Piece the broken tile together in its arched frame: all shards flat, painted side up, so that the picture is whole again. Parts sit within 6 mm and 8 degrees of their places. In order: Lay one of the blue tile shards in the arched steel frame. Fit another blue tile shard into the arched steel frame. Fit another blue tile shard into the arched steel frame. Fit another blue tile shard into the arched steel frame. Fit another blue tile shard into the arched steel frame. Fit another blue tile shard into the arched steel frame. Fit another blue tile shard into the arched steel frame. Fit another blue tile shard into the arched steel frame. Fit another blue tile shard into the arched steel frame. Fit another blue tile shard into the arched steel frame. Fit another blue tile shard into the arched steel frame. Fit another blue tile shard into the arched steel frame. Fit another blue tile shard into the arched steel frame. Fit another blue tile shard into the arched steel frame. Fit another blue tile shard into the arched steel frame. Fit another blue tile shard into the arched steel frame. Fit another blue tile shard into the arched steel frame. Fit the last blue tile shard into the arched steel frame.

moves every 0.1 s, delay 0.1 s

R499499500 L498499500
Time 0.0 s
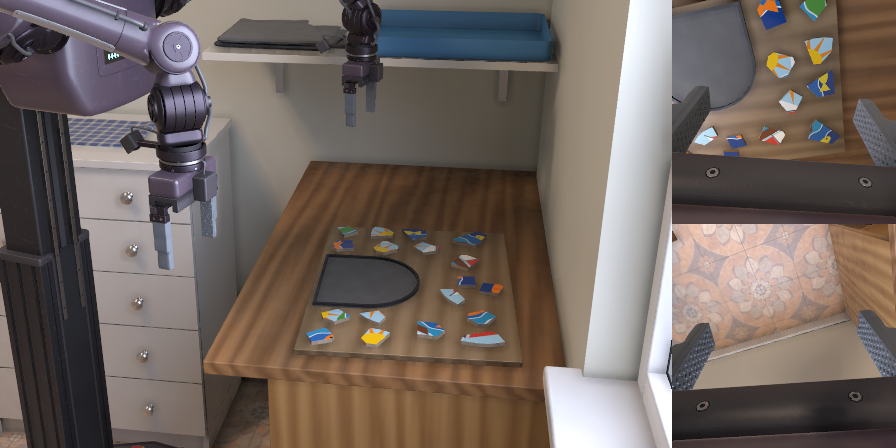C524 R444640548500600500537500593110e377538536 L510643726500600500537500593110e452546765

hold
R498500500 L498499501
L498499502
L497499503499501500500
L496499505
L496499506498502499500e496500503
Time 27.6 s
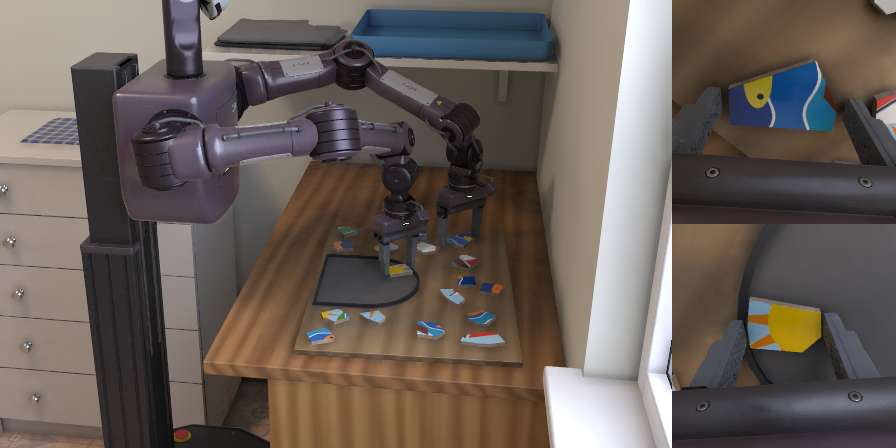C524 R530717689500600500417500445065e494621629 L568718730499600500419500441093e504620759

hold
hold
R499498499 L499497499
R499493499 L499490499
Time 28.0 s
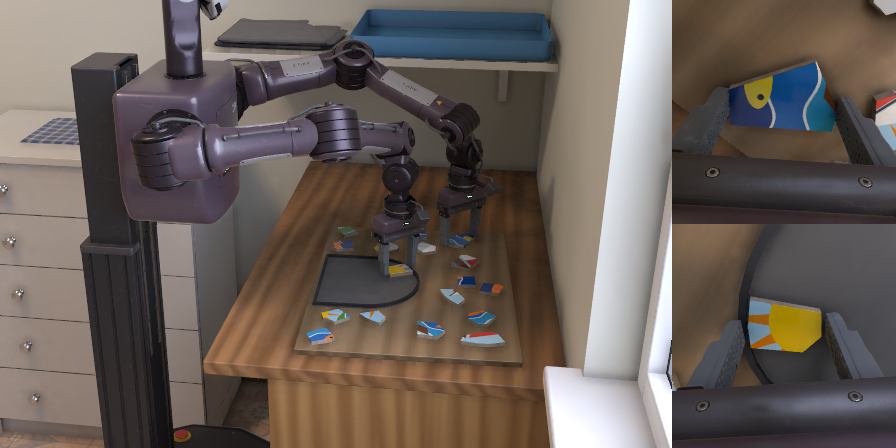C524 R530717689500600500417500445062e494621629 L568718730500600500419500441081e504620759

R498489497500498500496 L498483499
R493488488500489500500 L498487500
R487490477500478500500 L498495500
R482493466500467500500e496481468
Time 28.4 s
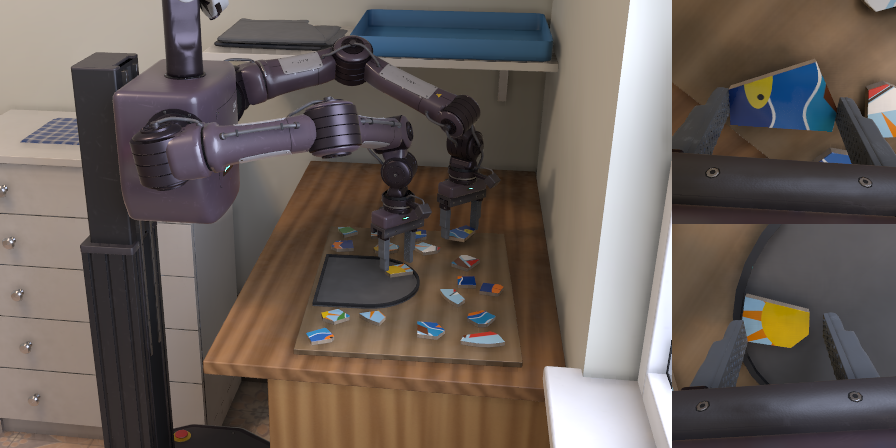C524 R528712684500600500428500431058e494616623 L568714731500600500419499441081e504618759

R479495459500460500500e493479464 L497498497501498499500
R477494457500458500500e490480463 L488495488501490499500
R477495457500457501500e487481463 L477493478500480500500
R477496458500457501500e485482466 L466492468500470500500
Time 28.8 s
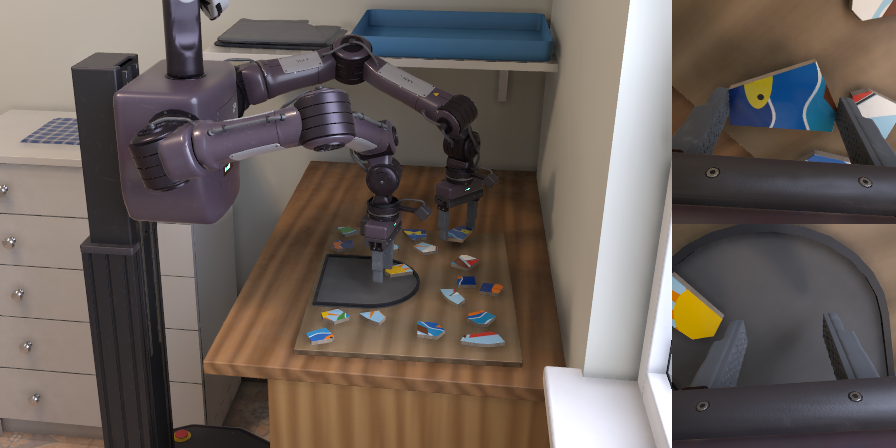C524 R519710666500600500483500402058e489606606 L564712725500600501430500429081e503618761

R477498458500457500500e483483467 L460492460500463500500e499500503
R478499457500457500500e481484468 L458493458500460500500e501497497
R478499456500457500500e479486469 L458495457499459500500e502493491
R478499457500457500500e478496464 L458497457499459501500e504493486
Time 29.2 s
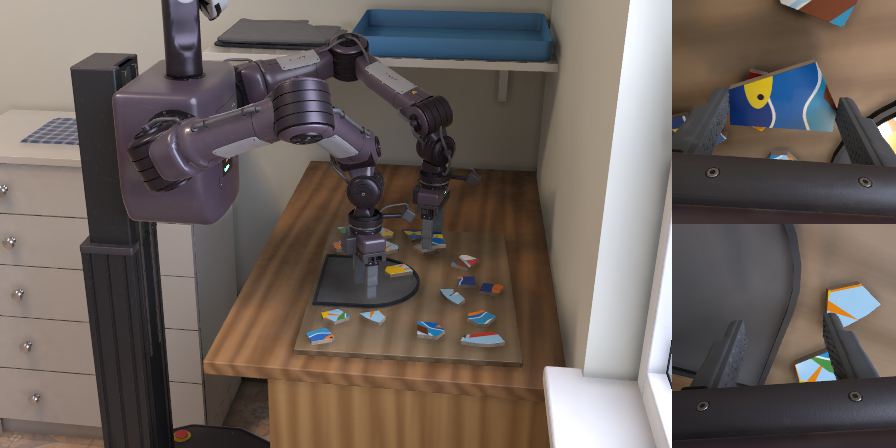C524 R510710649500600500540500408058e483600595 L548710710500600500473501404081e502617763

R478500458500457501500e477507459 L458497458500459501500e506495483
R477500457500457501500e474517455 L458499458500459500500e506494478
R478500458500457500500e469522454 L458499458500459500500e506495474
R478500458500456500500e465519460 L458499458500459500500e506495470
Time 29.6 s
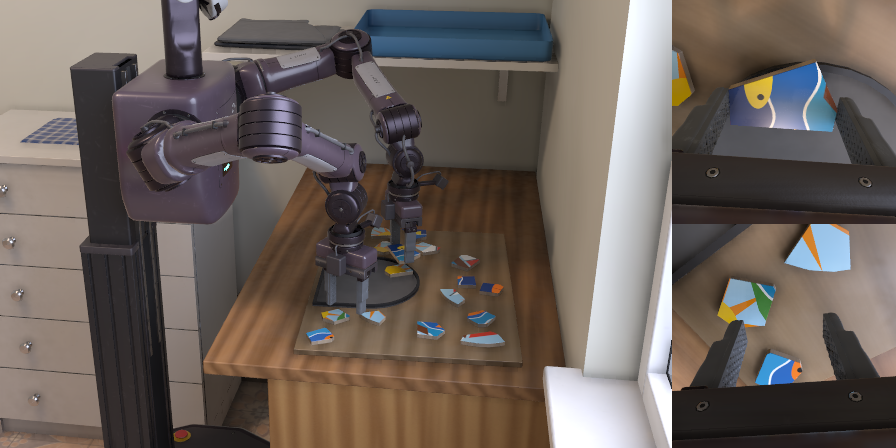C524 R500710628500600501591500459058e468605571 L528709688500600500542500409081e505613753

R478500458499457500500e461519464 L459499458500459500500e507498468
R479502460499459500500e461517469 L459499459499459500500e505498465
R481506465500463500500 L459500459499460501500e504502464
R487506476500473500500e474513485 L461502462499462501500e501501461
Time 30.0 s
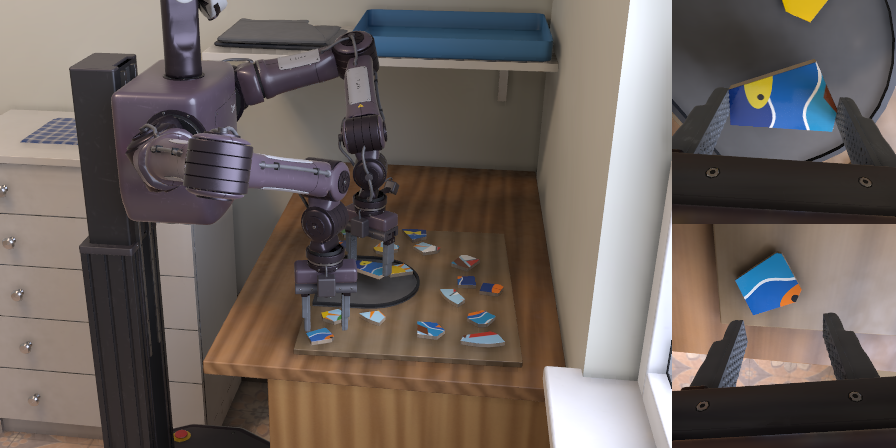C524 R491711610500600501598500519058e449612556 L510709669500600500587500450081e507612738

R492505486499484500500e486514491 L465506466500465500500e500504463
R496502494499492500500 L475506477500474500500e500509472
L484505486499484500500
L492503495499493500500
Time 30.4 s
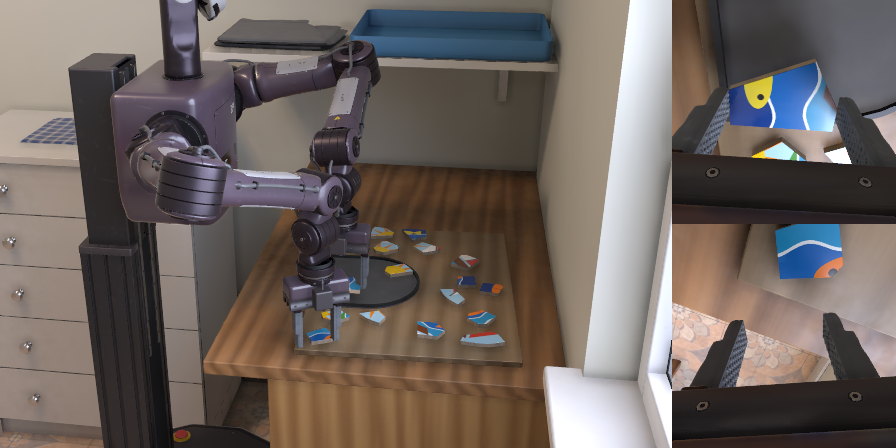C524 R489713606500600501594499534058e445616554 L499711658500600500599500486081e507614727

L497501500
hold
hold
hold
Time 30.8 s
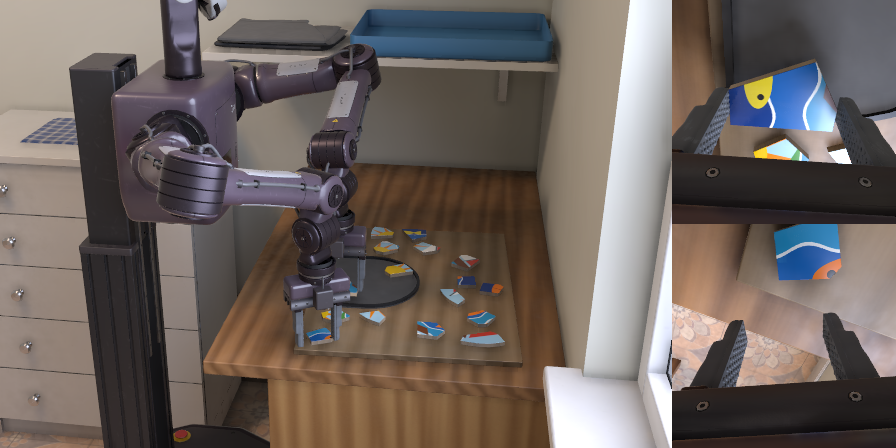C524 R489713606500600500594500534058e445616554 L498712657500600500599500489081e507615725

hold
L500499502
R500499502 L501499502
hold
R499499502
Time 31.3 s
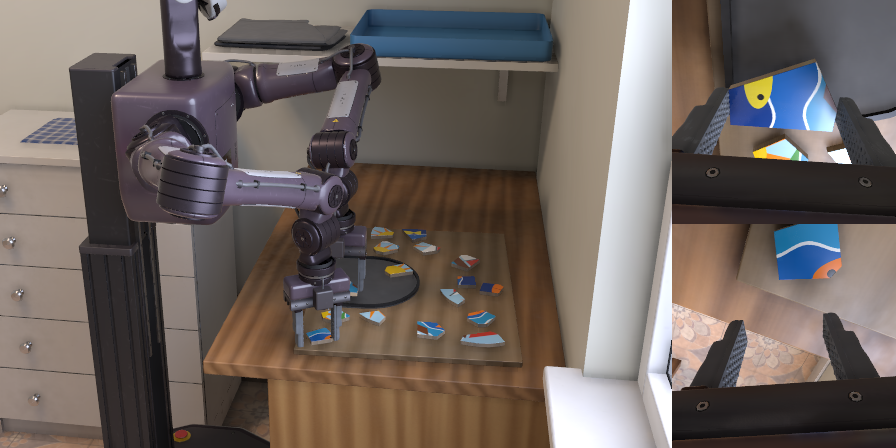C524 R489713606500600500594500534058e445616554 L498712658500600500599500489081e507615726

hold
hold
L498503502
L498508503
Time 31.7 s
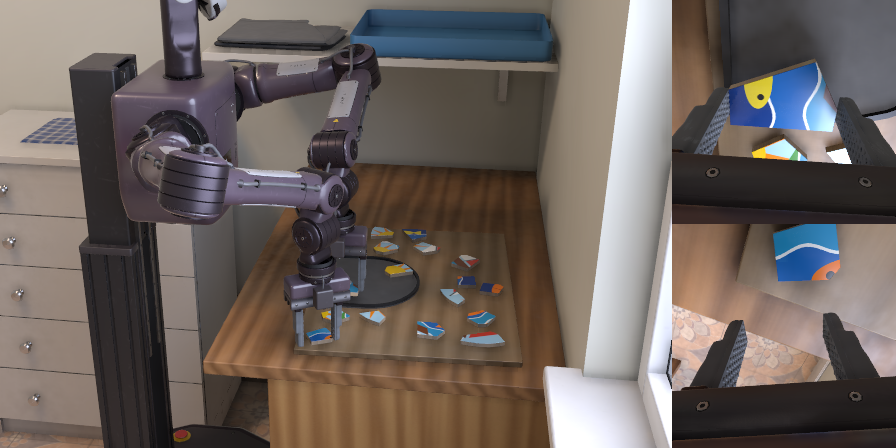C524 R489713606500600500594500534058e445616554 L498713658500600500599500489081e507615726

L498509503
L499507502
L498505500
L498504500500500500510
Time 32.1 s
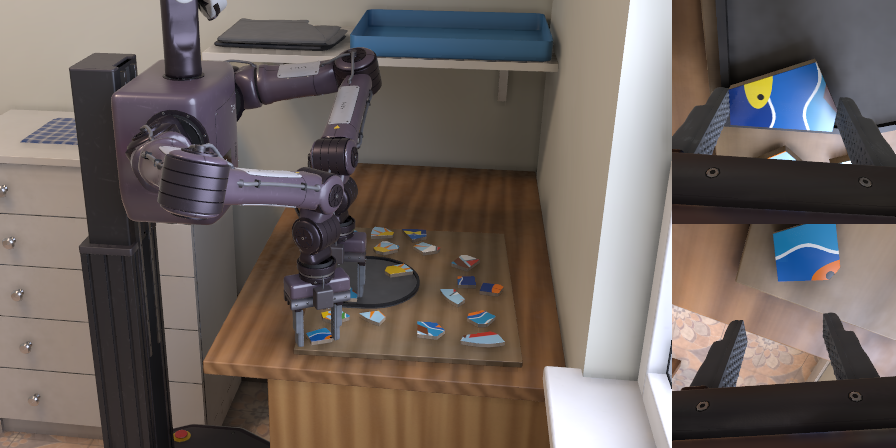C524 R489713606500600500594500534058e445616554 L498716658500600500599500489081e507617726

L498502500500500500507
hold
hold
L499498502
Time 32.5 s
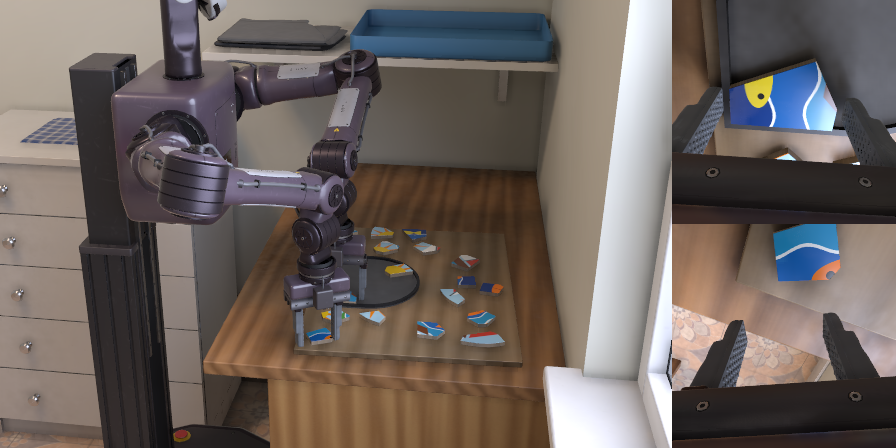C524 R489713606500600500594500534058e445616554 L497717658500600500599500489088e507618725

R500498505 L500493502
R500497509 L501489502500500500468
R500498513 L510489507500502500500
R500498515 L520491513500504500500
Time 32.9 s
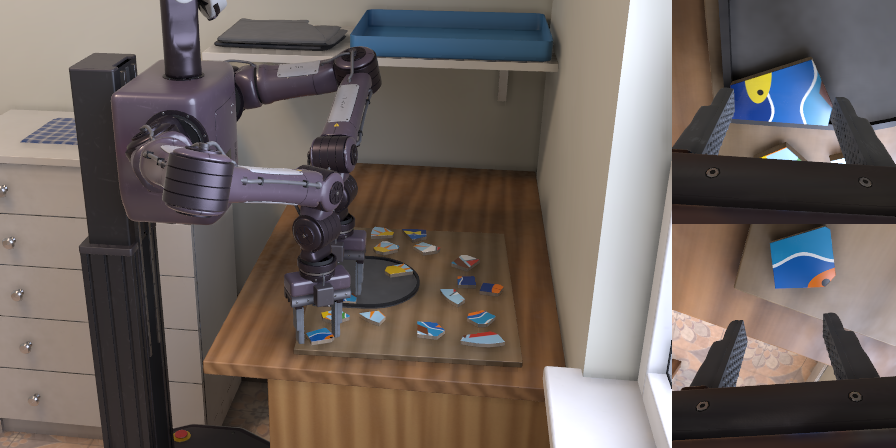C524 R489712609500600500594500534058e447615555 L498714658500600500599500488066e507617726

R501499516 L531492520500506500500
R501499516 L538492524500508500500e499490522
R501500516 L540494526500509500500e498489520
R500501514 L540496526500508499500e498492517
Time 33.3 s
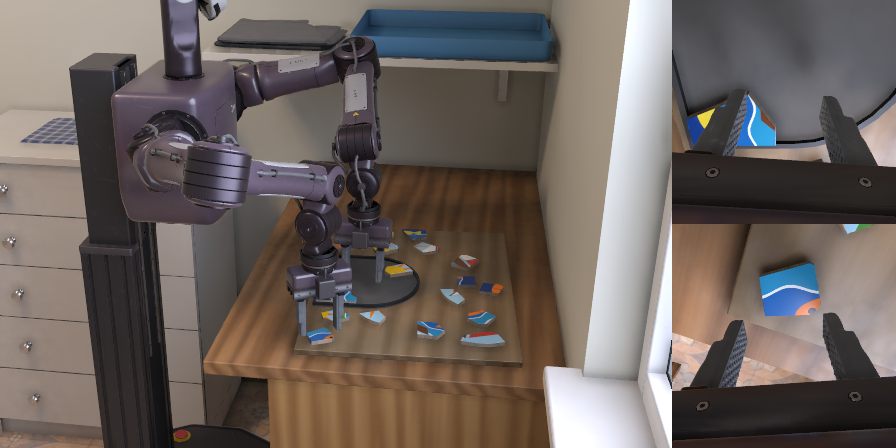C524 R490712615500600500594500534058e453613558 L513711667499600500598501478056e507613734

R499501509 L540497525500508499500e498495514
R499501506 L540498525500508500500
R499501503 L540499526500508500500
L540499526500508500500
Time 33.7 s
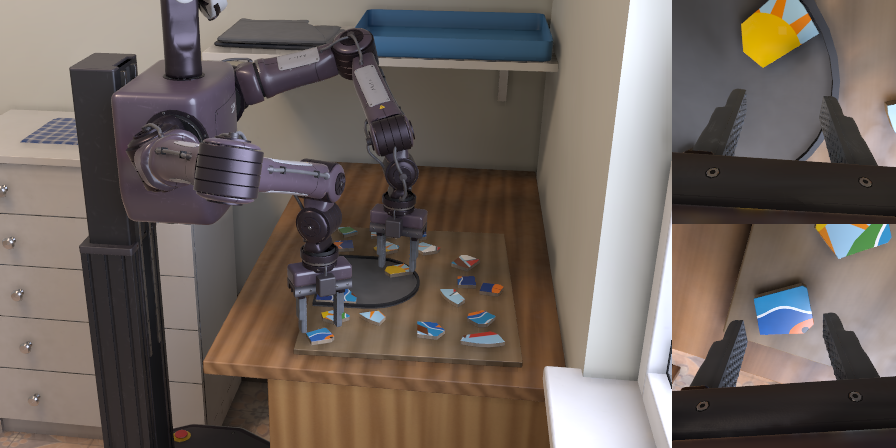C524 R490713619500600500594500534058e457613560 L533710680499600500594500465056e506610742

L540499525500508499500
L540499525500509499500
R499499501 L540499526500509500500
L539500525500508500500
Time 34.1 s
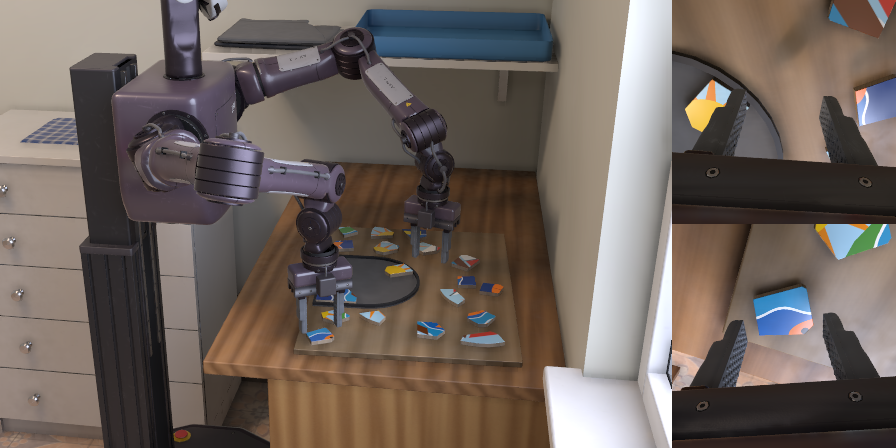C524 R490713619500600500594500534058e457613560 L549710689499600500589500454056e506610743

L537503523500507499500
L533505521500507499500
L524506516500505499500e504516491
L514505510500503499500e504518493
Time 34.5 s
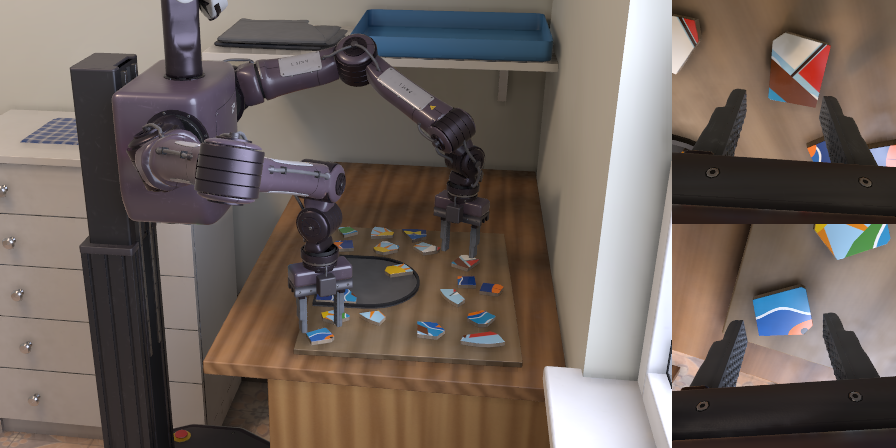C524 R490713619500600500594500534058e457613560 L567712700500600500583500444056e507615739

L505503505e502511496
hold
hold
hold
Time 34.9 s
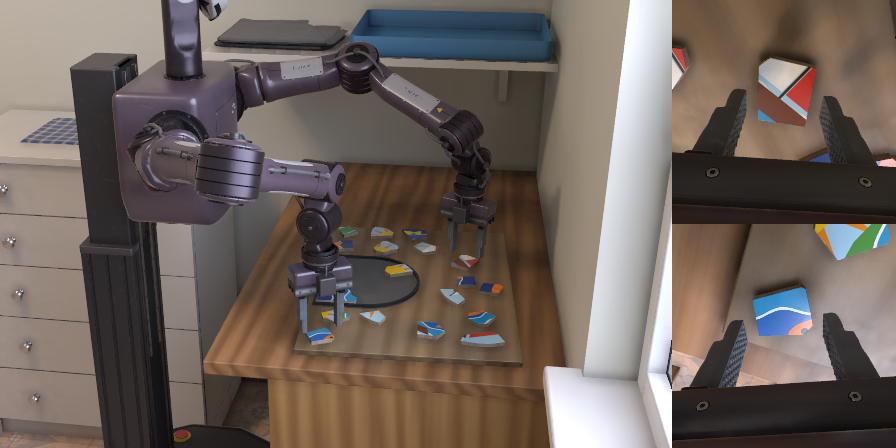C524 R490713619500600500594500534058e457613560 L568713701500600500582500443056e508617739

hold
hold
L498500501
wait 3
L499505501500501500500
L499510501500502500500
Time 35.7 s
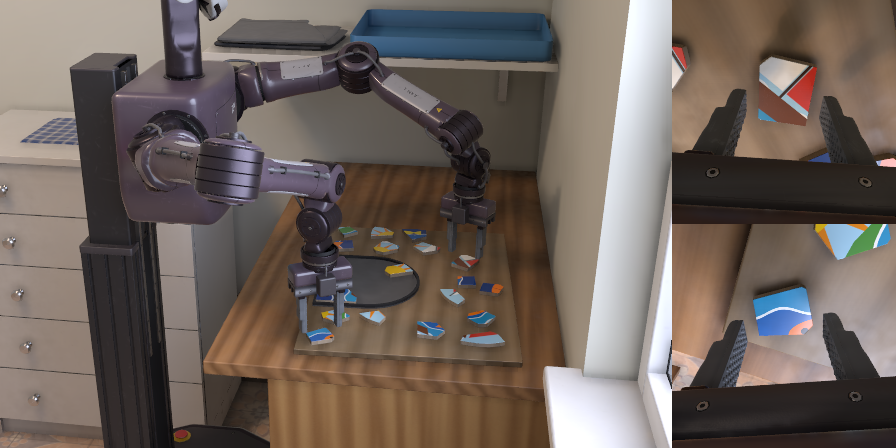C524 R490713619500600500594500534058e457613560 L568713701500600500582500443056e508617739

L499510500
L499508500
L499505501
L499502501
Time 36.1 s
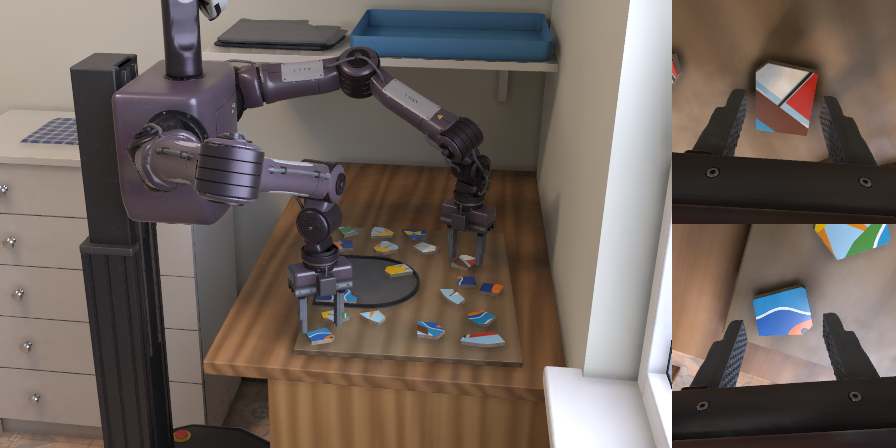C524 R490713619500600500594500534058e457613560 L568718701500600500581500442056e508620738

hold
hold
L498499501500500500475
hold
L499499501
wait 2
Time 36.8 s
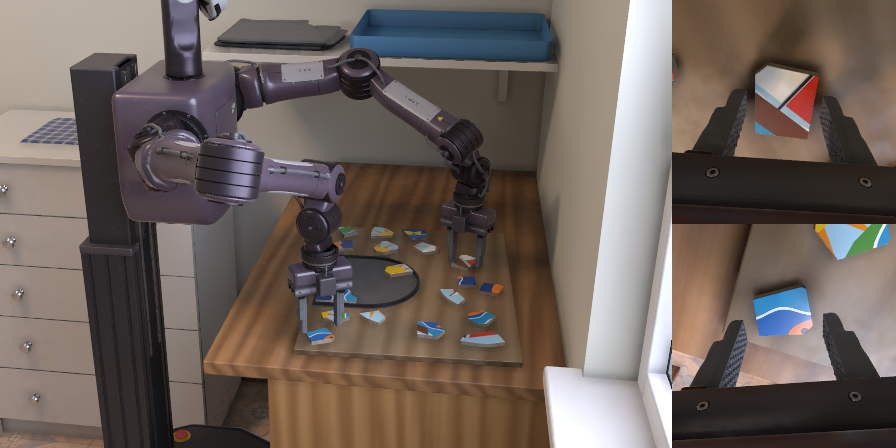C524 R490713619500600500594500534058e457613560 L568718701500600500581500442056e508620738

hold
hold
hold
hold
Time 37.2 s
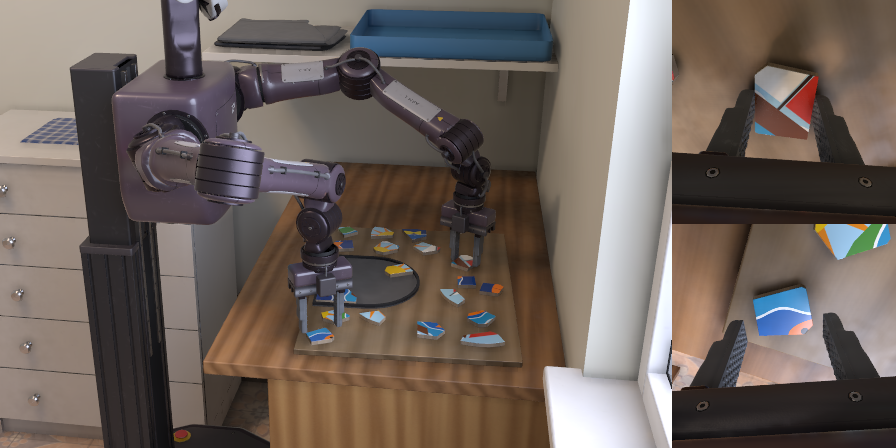C524 R490713619500600500594500534058e457613560 L568718701500600500581500442043e508620738

hold
L498498501
L498491501
L497483500
L488483493500503500500
L475488487500506500500
